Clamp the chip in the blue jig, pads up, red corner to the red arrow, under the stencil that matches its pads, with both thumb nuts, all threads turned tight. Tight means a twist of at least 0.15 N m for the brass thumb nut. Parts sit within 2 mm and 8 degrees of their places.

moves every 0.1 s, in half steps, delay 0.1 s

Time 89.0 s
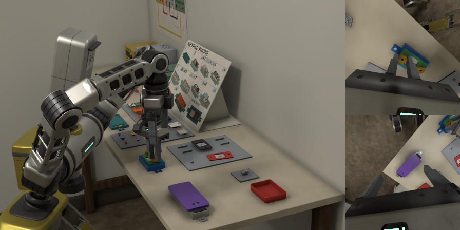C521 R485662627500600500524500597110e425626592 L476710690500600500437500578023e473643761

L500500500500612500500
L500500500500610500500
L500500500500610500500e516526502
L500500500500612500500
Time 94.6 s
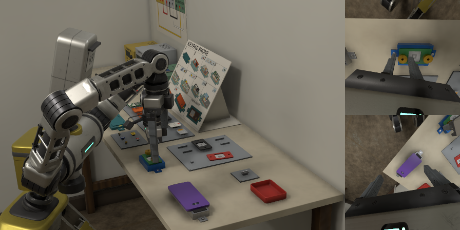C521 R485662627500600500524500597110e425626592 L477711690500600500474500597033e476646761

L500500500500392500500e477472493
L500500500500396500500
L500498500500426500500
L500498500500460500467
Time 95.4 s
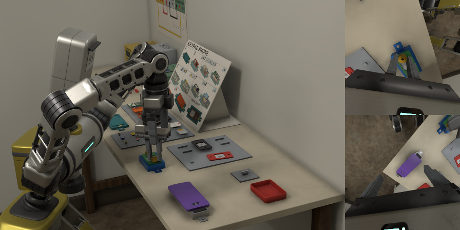C521 R484662627500600500524500597110e425626592 L477711690500600500407500537023e471639760

L500500500500608500500
L500500500500610500500
L500500500500612500500e521528505
L500500500500612500500
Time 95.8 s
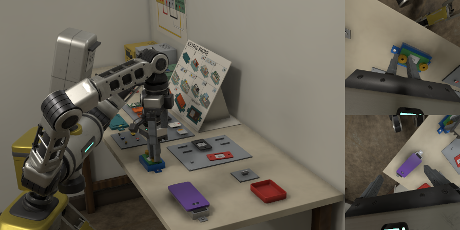C521 R485662627500600500524500597110e425626592 L477711690500600500454500589023e475645761

L500500500500610500500
L500500500500610500500e517526504
L500500500500612500500
L500500500500612500500
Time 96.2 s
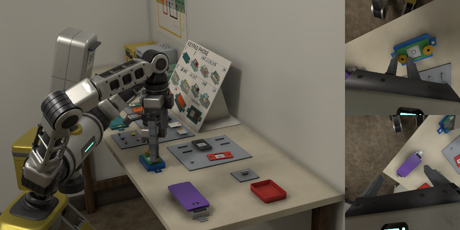C521 R485662627500600500524500597110e425626592 L477711690500600500533500594023e479651762

L500500500500612500500e514522500
L500500500500610500500
L500500500500610500500
L500500500500612500500e512522496
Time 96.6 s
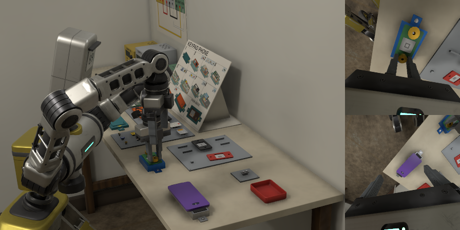C521 R484662627500600500524500597110e425626592 L477711690500600500592500540023e482656762

L500500500500612500500
L500500500500612500500
L500500500500612500500e511522494
L500500500500610500500
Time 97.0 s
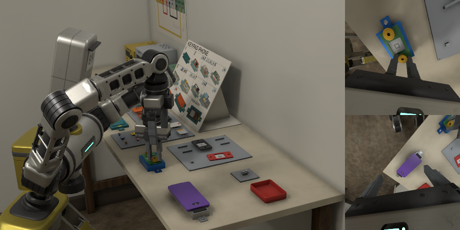C521 R484662627500600500524500597110e425626592 L477711690500600500592500460023e485662761

L500500500500610500500
L500500500500612500500e510520497
L500500500500612500500
L500500500500612500500
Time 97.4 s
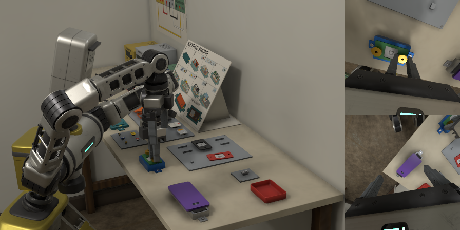C521 R485662627500600500524500597110e425626592 L477711690500600500534500406023e487666760

L500500500500612500500e509520493
L500500500500610500500
L500500500500610500500
L500500500500612500500e507518493
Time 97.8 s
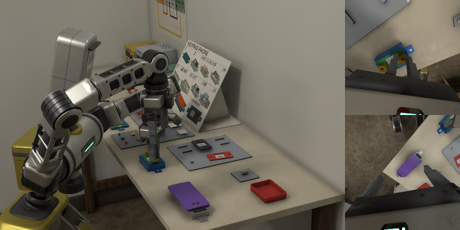C521 R484662627500600500524500597110e425626592 L477711690500600500454500411023e489671759

L500500500500612500500
L500500500500604500500
L500500500500566500500
hold
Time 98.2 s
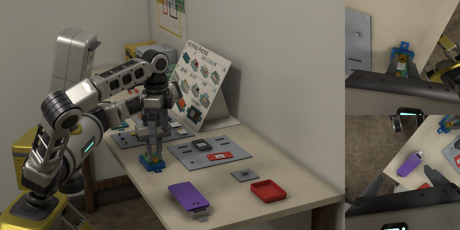C521 R484662627500600500524500597110e425626592 L477711690500600500404500471023e491676758

L500500500500504500500
hold
hold
hold
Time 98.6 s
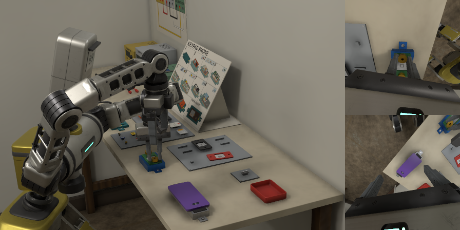C521 R484662627500600500524500597110e425626592 L477711690500600500402500481023e491676757

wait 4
L500504500500496500510
L500506500500486500500
L500506500500450500500
L500502500500412500500e493480507
L500500500500392500500
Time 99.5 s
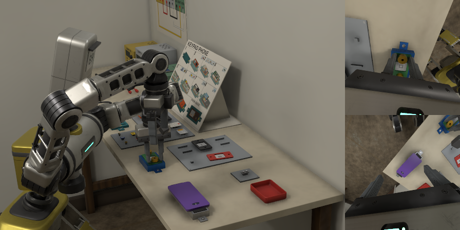C521 R485662627500600500524500597110e425626592 L477712690500600500406500465033e491676758

L500498500500390500500
L500500500500390500500e491476505
L500500500500388500500
L500500500500388500500
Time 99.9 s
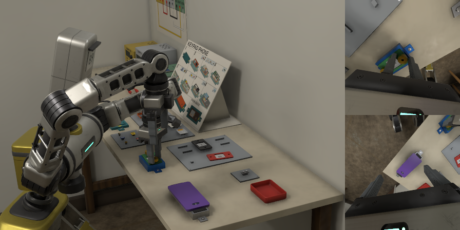C521 R485662627500600500524500597110e425626592 L477712690500600500459500409033e489671759

L500500500500390500500
L500500500500390500500e488474504
L500500500500390500500
L500498500500390500500
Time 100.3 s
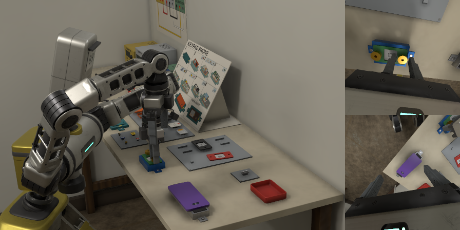C521 R485662627500600500524500597110e425626592 L477712690500600500538500408033e487667760

L500500500500390500500e490478501
L500500500500390500500
L500500500500390500500
L500500500500388500500e486474504
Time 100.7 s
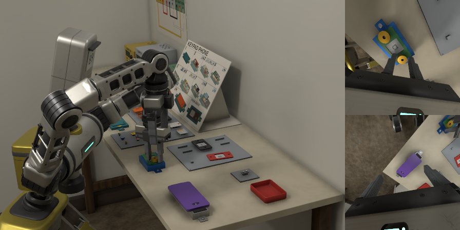C521 R484662627500600500524500597110e425626592 L477712690500600500593500464033e485662761

L500500500500388500500
L498500498500390500500
L500500500500390502500e486476500
L500500500500390502500
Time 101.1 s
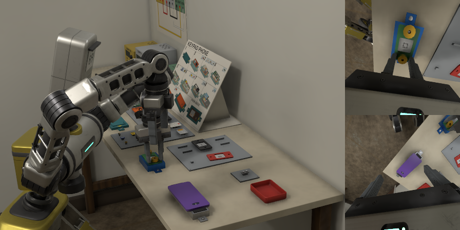C521 R484662627500600500524500597110e425626592 L476712690500600500590500544033e483657762

L500498500500396500500
L500500500500424500500
L500500500500458500467
L500500500500488500500
